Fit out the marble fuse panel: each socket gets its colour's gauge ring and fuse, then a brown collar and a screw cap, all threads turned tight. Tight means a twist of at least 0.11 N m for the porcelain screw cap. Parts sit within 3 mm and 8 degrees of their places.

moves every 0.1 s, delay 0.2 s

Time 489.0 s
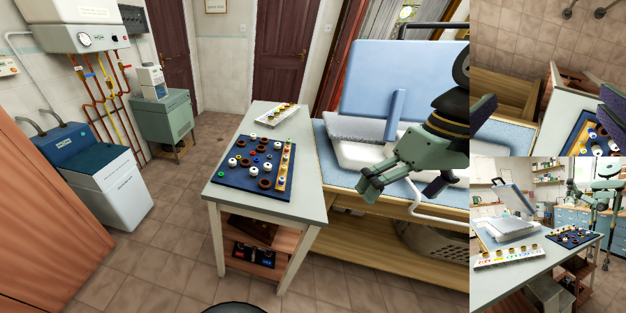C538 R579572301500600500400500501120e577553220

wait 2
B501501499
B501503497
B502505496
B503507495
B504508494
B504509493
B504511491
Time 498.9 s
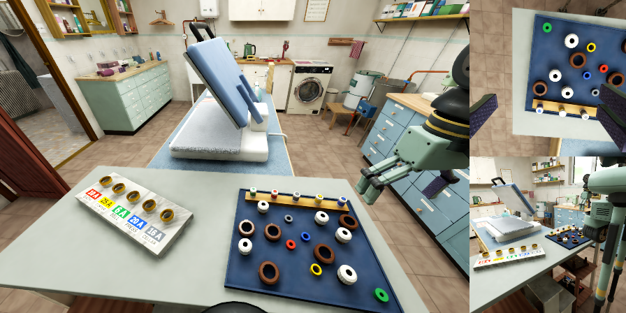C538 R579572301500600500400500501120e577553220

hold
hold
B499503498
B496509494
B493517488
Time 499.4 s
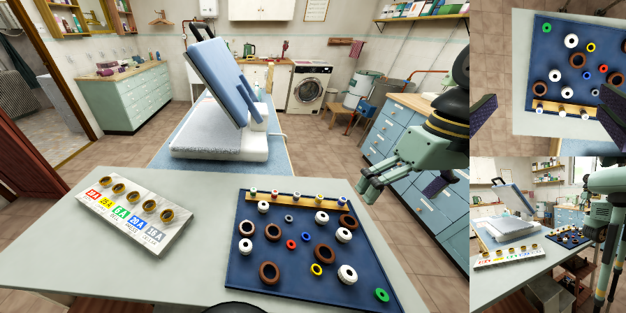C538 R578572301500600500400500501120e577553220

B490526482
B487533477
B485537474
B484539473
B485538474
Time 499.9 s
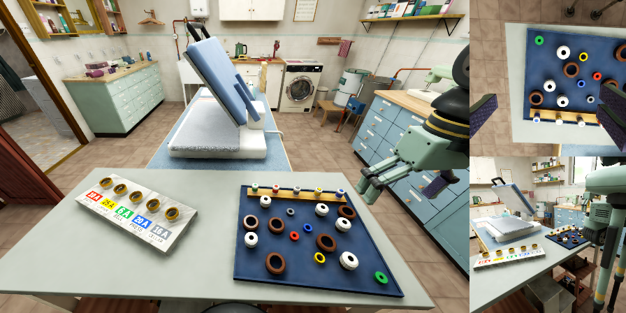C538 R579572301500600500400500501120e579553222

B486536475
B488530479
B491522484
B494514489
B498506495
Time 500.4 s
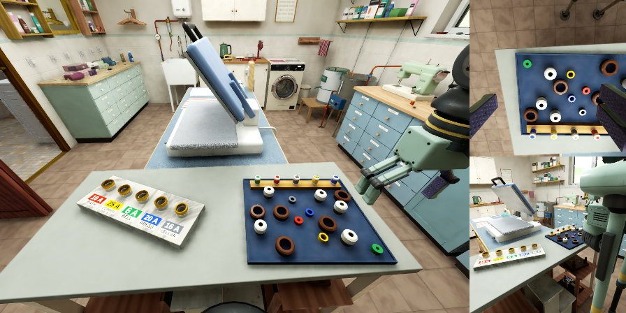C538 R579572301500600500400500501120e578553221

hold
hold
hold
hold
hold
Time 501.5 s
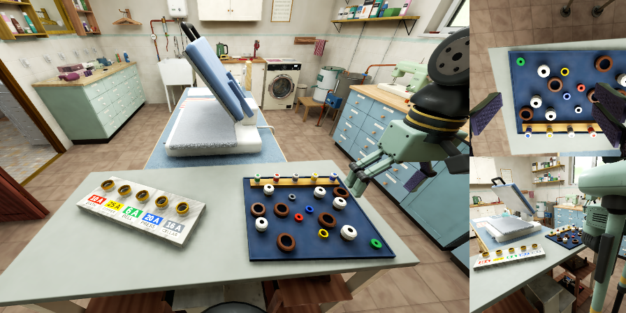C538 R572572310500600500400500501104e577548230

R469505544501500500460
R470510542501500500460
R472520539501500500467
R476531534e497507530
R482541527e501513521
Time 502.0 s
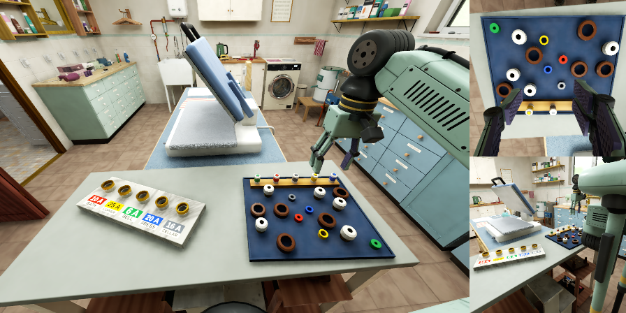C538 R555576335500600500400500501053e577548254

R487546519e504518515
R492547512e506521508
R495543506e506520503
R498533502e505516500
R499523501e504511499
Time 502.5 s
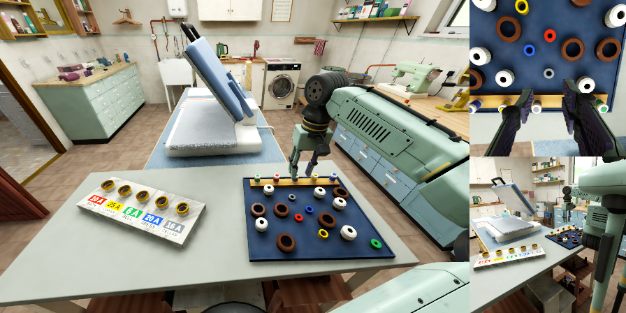C538 R549597345500600500400500501039e579556262

R500511500
hold
hold
R500500500
R500502500
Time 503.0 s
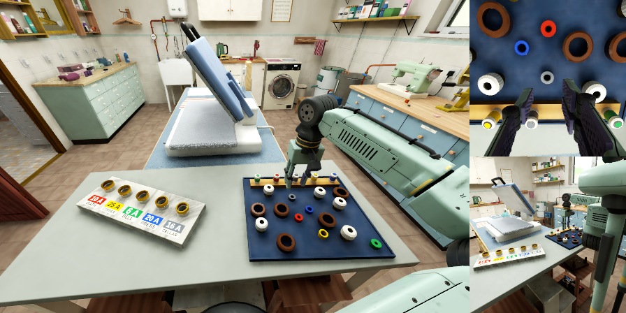C538 R548605345500600500400500501039e580559261

R500509500
R501518499
R501525499
R500527500
R500522500e502508500
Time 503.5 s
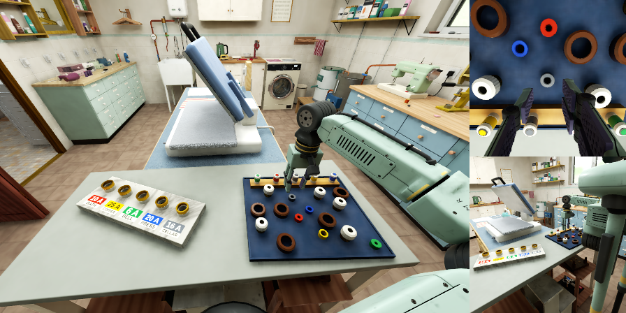C538 R549612345500600500400500501039e581563261

R500517500500500500479
R500509500
R500506500
hold
hold
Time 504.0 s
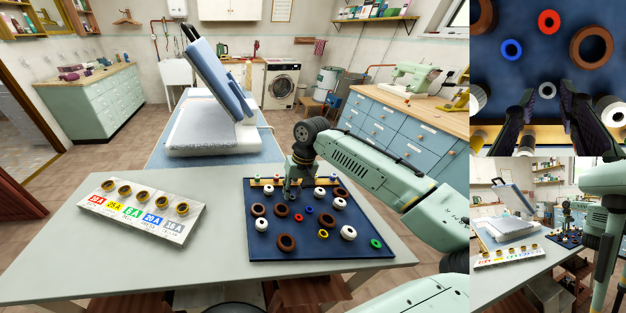C538 R549620345500600500400500501025e582567261

R498489500
R494477499500500500493
R480469496e494482505
R465469494e492479508
R453476492e490481514
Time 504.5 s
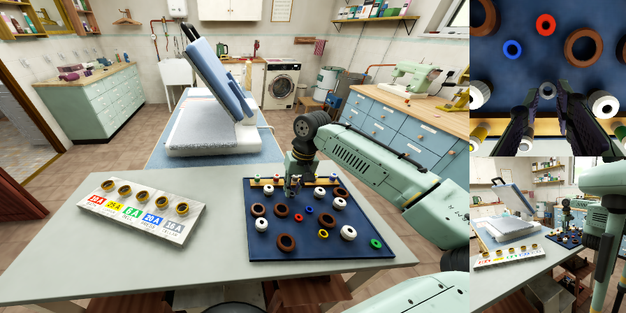C538 R545612344500600500400500502024e580563262

R448485491e490485516
R447493490e489488519
R445497490e488489522
R445498490e486489524
R444500490e483488526
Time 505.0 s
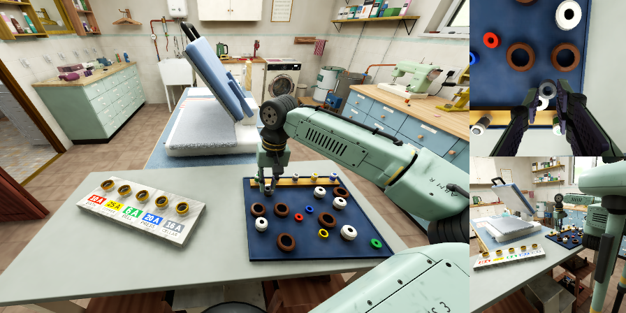C538 R518604340501600500400501501024e575554271

R444500490e483498532
R445500490e482506537
R444500490
R444501490
R445500490e470504539
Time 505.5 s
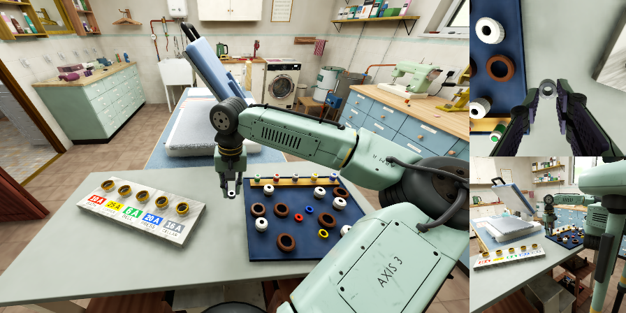C538 R486604335501600500400501501024e565552288

R445500490e467506539
R449501492e465499532
R455502492e467493524
R466505494
R480507497e486507514
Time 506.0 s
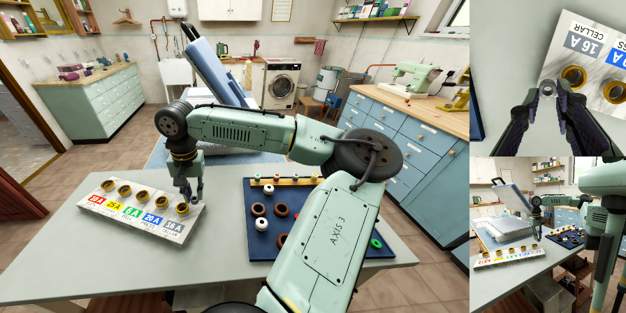C538 R461604331501600500400501501023e548551306

R491505499e495510509
hold
hold
hold
hold
R500501500
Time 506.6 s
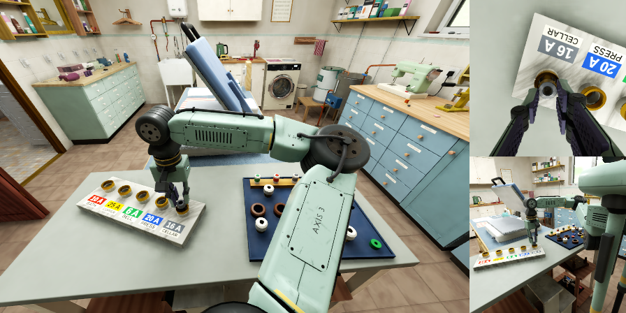C538 R456607330500600500400500501023e544553310

R501501499
R501503499
R500504499
R500505500
R500505500
R500505500
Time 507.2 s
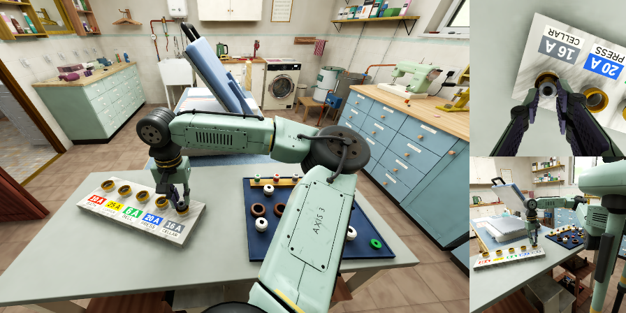C538 R456608330500600500400500501023e544554310

R500505500
R500505500
hold
hold
hold
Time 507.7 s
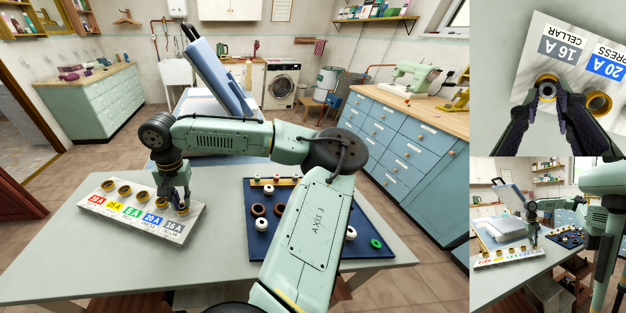C538 R456611330500600500400500501023e544555311

R500500500500500500510
R500500500500500500506
hold
hold
hold
hold
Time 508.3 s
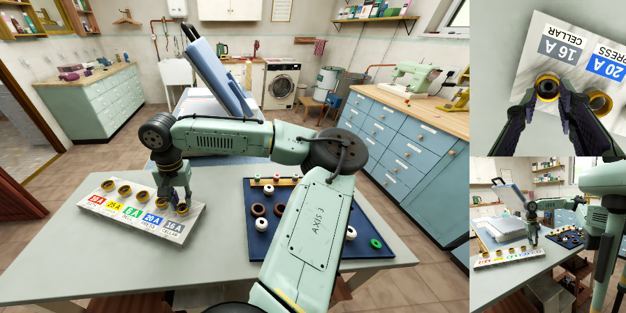C538 R456610330500600500400500501030e544555311

R500489500
R504477500500500500509
R521473501e515491485
R539478501e530497475
R551488502e538506470
R556495502e541512467
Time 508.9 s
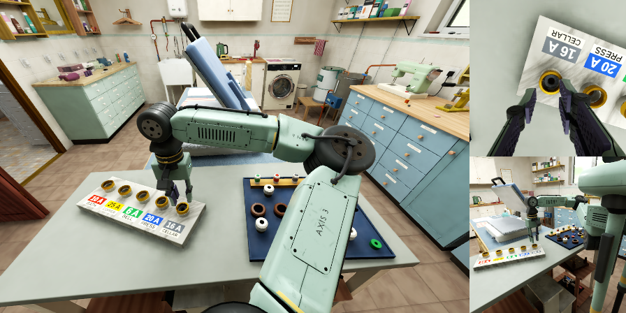C538 R462602330500600501400500501037e550552305

R557499502e539514465
R556500502e535516465
R557501503e531506459
R556501503e526497455
R557500502e523501457
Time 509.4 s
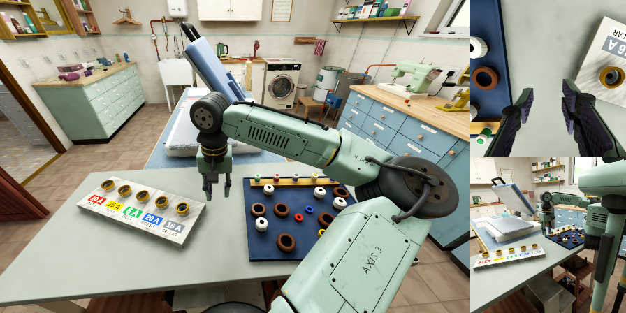C538 R490600330499600500400499501039e570559285

R556500502e519500458
R556500502e515496458
R556500502e513501462
R556500502e509498465
R556501503e505493467
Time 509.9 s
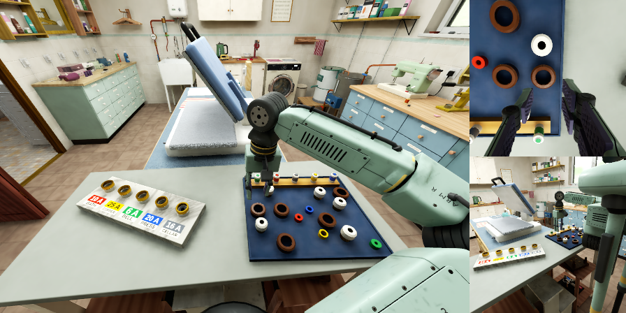C538 R523600331500600500400499501039e579559263

R556502502e505499472
R554506502e506509478
R550513502e506513483
R541518502e505514488
R526520501
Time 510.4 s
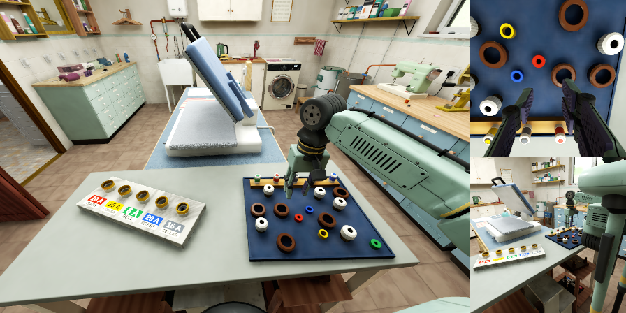C538 R549602331499600500400499501039e582561248

R512518501
R504511500
R501504500
hold
hold
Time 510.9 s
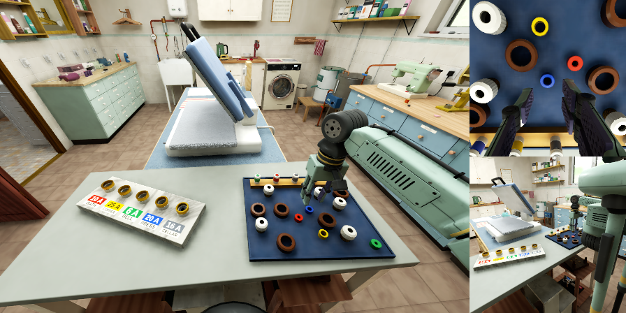C538 R559609332500600500400500501039e584566246

R499506501
R499513501
R500518500
R500518500
R500515500e501505499
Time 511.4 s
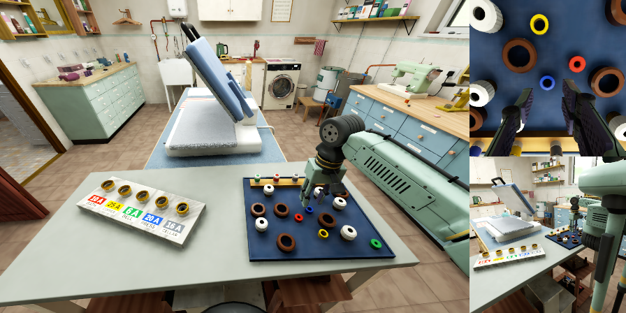C538 R559614332500600500400500501039e584568246

R500511500500500500479
R500507500
R500504500
R500502500
hold
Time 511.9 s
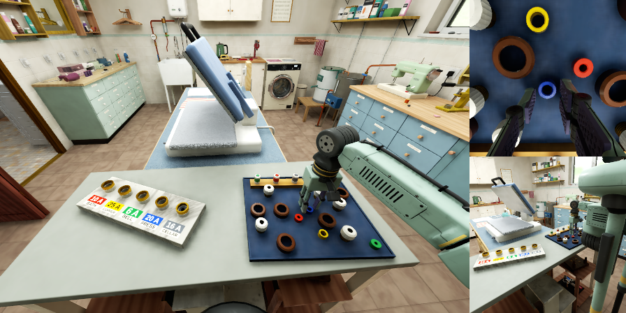C538 R559620332500600500400500501024e584571246

hold
R498489500500500500494
R494476500
R479468501e495480509
R462469501e493477516
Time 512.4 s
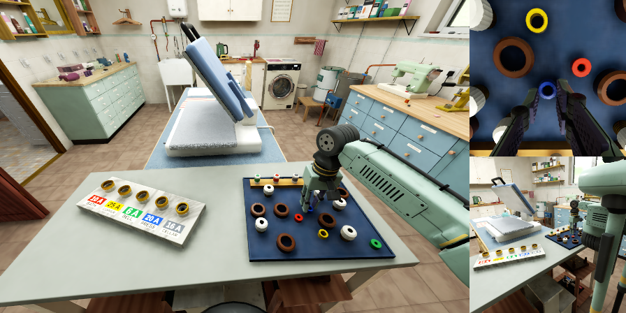C538 R557613332500600501400500501023e584569246

R450477501e492480522
R445486501e492484524
R442493501e491486527
R442496501e489488531
R442499501e487488533
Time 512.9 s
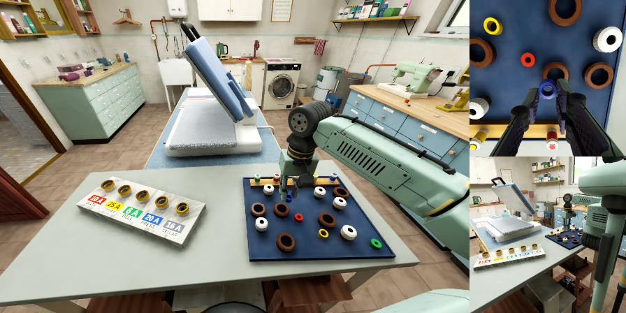C538 R533604333501600500400501501023e580558257

R441500501e484488536
R443500501e482488536
R442500501e478487537
R441501501e476496543
R443501502e475505546
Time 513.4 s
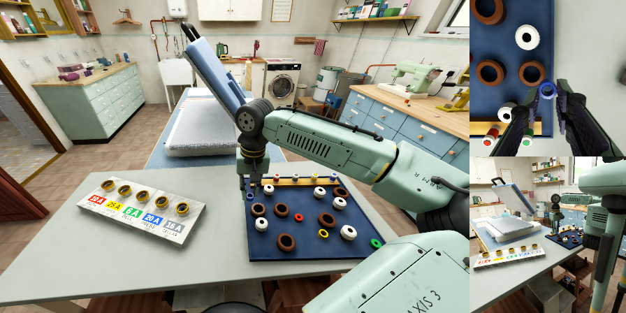C538 R503604334501600500400501501023e571551276

R442500502
R443500501
R442500501e462505544
R442500501e460507542
R442500502e456500536
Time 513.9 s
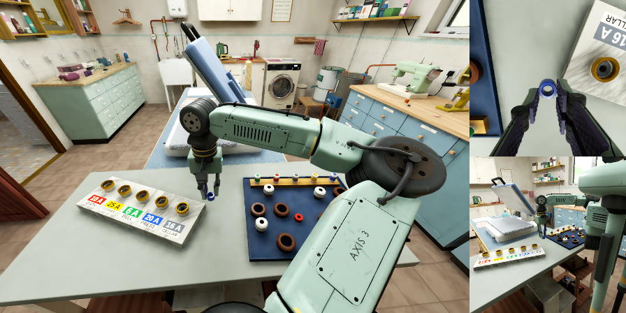C538 R473604335501600500400501501023e555552300

R443500501e453493529
R446500501e454503529
R451502501e458512527
R464506501
R477508500
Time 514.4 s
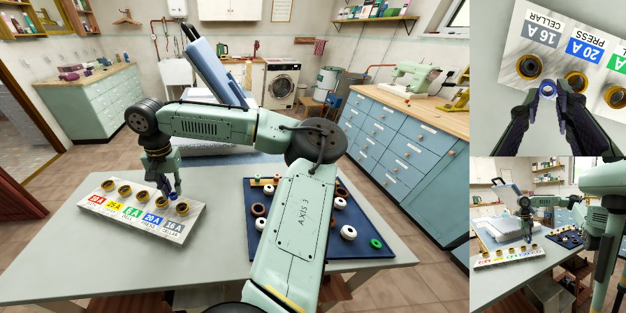C538 R444604336501600500400501501023e531553317

R490505500
hold
hold
hold
hold
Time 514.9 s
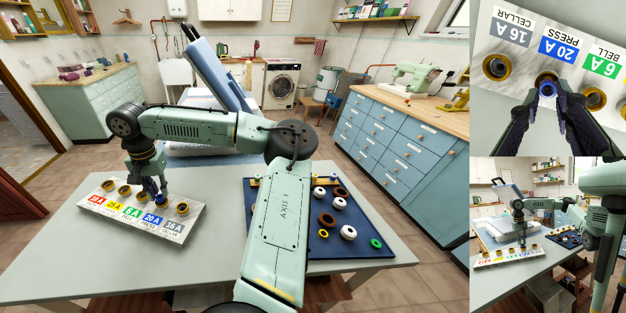C538 R438606336500600500400500501023e526555320

hold
R500501500
R500503500
R500505500
R500505501
R500505500
R500505500
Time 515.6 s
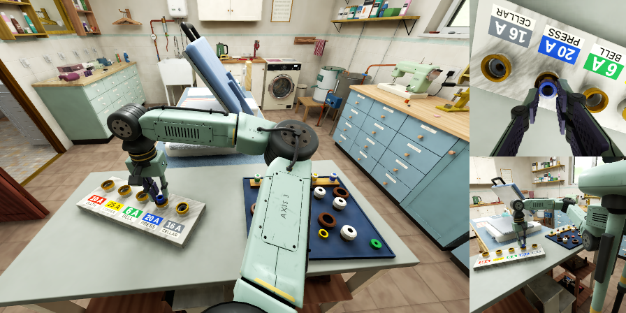C538 R438608337500600500400500501023e526556321

R500504500
R500504500
R500503500
hold
hold
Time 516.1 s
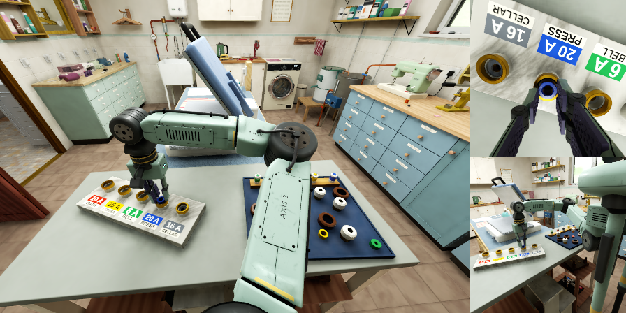C538 R438610337500600500400500501023e526557321

R500500500
hold
R500500500500500500510
R500500500500500500507
hold
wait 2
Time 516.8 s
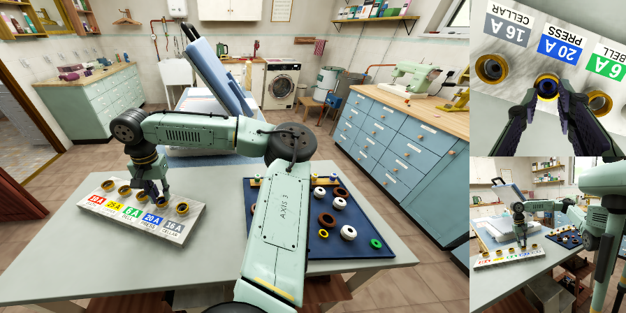C538 R438610337500600500400500501030e526557321

hold
R500488500
R504477499500500500509
R520474496
R538479493e534492482
R549487490e545498477
